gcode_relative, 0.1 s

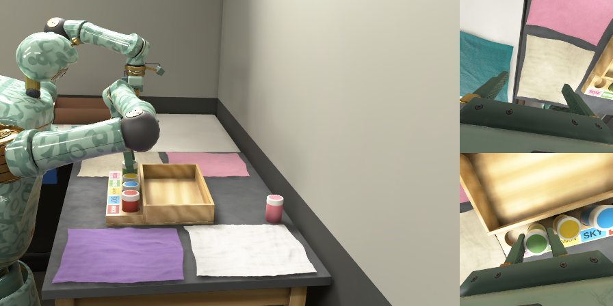R 440 -3 76, 16 0 -99, -9 -100 -1, 43. L 456 325 170, 0 0 -100, 0 -100 0, 110. Base. Camera 417 -1481 585, 19 94 -29, 98 -18 6

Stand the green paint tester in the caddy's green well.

T1 G91 G1 X-0.2 Y-0.1 Z-3.2 A0.0 B0.0 C0.0 S37.1
